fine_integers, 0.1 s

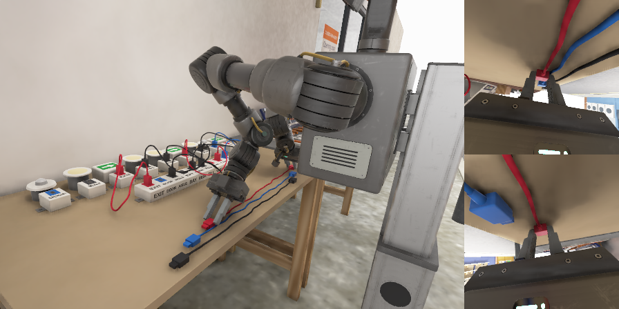R 349 -372 21, 3 -68 -73, 100 4 0, 23. L 328 230 20, -3 72 -69, -100 -4 0, 23. Base. Camera -72 756 400, 53 -80 -28, -82 -57 7
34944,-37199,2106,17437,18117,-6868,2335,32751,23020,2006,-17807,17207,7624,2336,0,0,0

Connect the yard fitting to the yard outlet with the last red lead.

35362,-37029,5009,17641,18317,-6608,34,32958,22291,4843,-18097,17463,7250,36,14,0,0
